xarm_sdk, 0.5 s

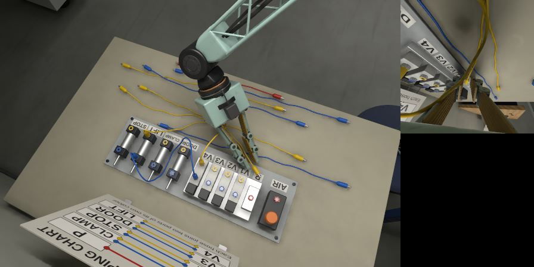R 668 562 36, -60 37 -71, -52 -85 0, 21. Camera 647 814 839, 22 -31 -92, -90 -42 -8
arm.set_servo_cartesian([668.5, 561.9, 36.0, 179.9, 45.0, -31.4])
arm.set_gripper_position(103)

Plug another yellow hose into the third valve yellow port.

arm.set_servo_cartesian([649.6, 573.7, 54.9, 179.9, 44.9, -31.4])
arm.set_gripper_position(132)
